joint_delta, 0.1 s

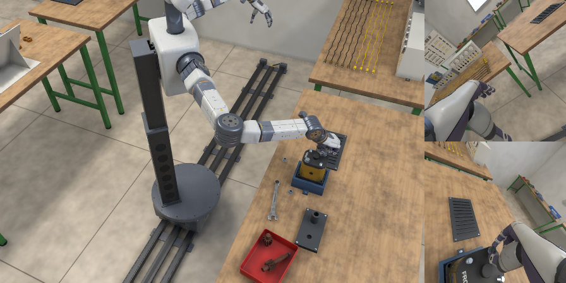R joints 42 88 -51 84 94 -45 -8, 513 -592 182, -1 0 -100, 100 2 -1, 3, tips 14 35 124, 16 62 124, 7 43 65, -9 41 58, -21 40 52. L joints 60 54 -40 65 87 -75 -40, 646 425 217, 0 0 -100, -76 65 0, 96, tips 15 10 123, 21 -103 125, 4 -104 126, -13 -104 122, -29 -103 103. Torso joints 815. Base. Camera -217 -1457 1372, 19 66 -73, 95 -30 -3

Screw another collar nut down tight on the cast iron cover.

R497505498569282477862497t503511496i501490497m500500499r499501499l500500500 L501499500499500500500500t500500500i500500500m500500500r500500500l500500500 B500500500
